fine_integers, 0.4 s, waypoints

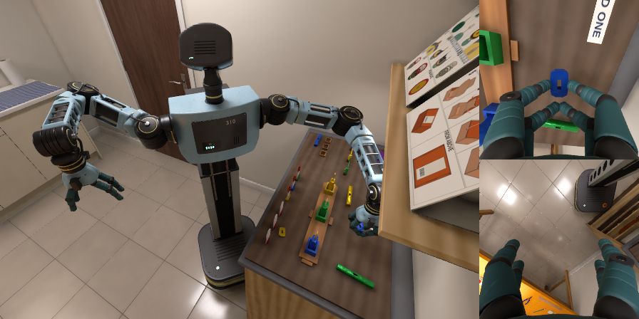R 225 -430 1196, 0 0 -100, 0 100 0, 112, tips 19 -66 131, 19 66 131, -19 66 131, -19 -66 131. L 470 433 957, 0 1 -100, 60 80 1, 20, tips 19 18 130, 19 -18 130, -19 -5 127, -19 7 127. Base. Camera 776 -111 1725, -73 19 -66, 29 96 -3
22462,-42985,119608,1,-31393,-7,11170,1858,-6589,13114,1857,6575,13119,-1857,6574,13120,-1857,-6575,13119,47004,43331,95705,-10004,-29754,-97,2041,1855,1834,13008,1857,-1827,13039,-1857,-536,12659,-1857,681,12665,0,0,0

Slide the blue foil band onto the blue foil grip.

22434,-43036,119595,1,-31408,-21,11170,1858,-6583,13116,1857,6567,13123,-1857,6567,13123,-1857,-6567,13123,48805,26971,102658,-11876,-29095,38,577,1855,653,12611,1857,-31,12356,-1857,48,12365,-1857,117,12418,12,1,-5
